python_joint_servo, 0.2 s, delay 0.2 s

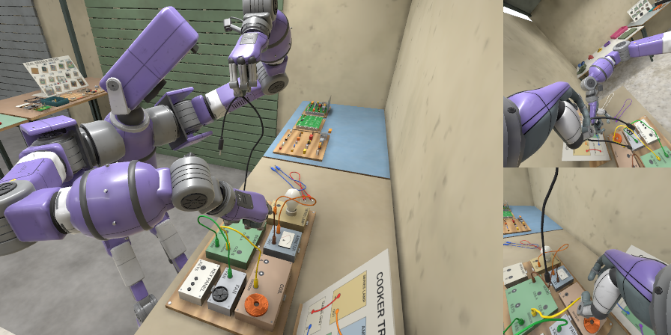R joints 128 30 -88 88 117 -58 5, 513 39 261, -31 22 -93, 55 83 1, 14, tips 17 27 106, 17 67 108, 6 44 74, -10 40 66. L joints 152 51 -68 97 120 -86 0, 418 125 507, 14 -10 -99, -47 87 -15, 0, tips 18 -40 107, 20 -52 109, 7 -45 63, -10 -43 56. Torso joints 402. Base. Camera 868 -306 694, -60 62 -50, 71 70 1
right.servo_j([2.229, 0.529, -1.542, 1.534, 2.046, -1.014, 0.083])
right.gripper.move(0.014)
right.move_thumb(0.017, 0.027, 0.106)
right.move_index(0.017, 0.067, 0.108)
right.move_middle(0.006, 0.044, 0.074)
right.move_ring(-0.010, 0.040, 0.066)
left.servo_j([2.658, 0.891, -1.191, 1.699, 2.101, -1.494, -0.005])
left.gripper.move(0.000)
left.move_thumb(0.018, -0.040, 0.107)
left.move_index(0.020, -0.052, 0.109)
left.move_middle(0.007, -0.045, 0.063)
left.move_ring(-0.010, -0.043, 0.056)
torso.move(0.402)
base.move(0.000, 0.000, 0.000)

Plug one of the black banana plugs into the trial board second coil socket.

right.servo_j([2.271, 0.524, -1.570, 1.733, 1.957, -0.920, 0.303])
right.move_thumb(0.017, 0.026, 0.107)
left.servo_j([2.658, 0.830, -1.095, 1.693, 2.132, -1.531, 0.048])
left.move_thumb(0.018, -0.046, 0.104)
left.move_index(0.020, -0.047, 0.106)
left.move_ring(-0.010, -0.043, 0.057)
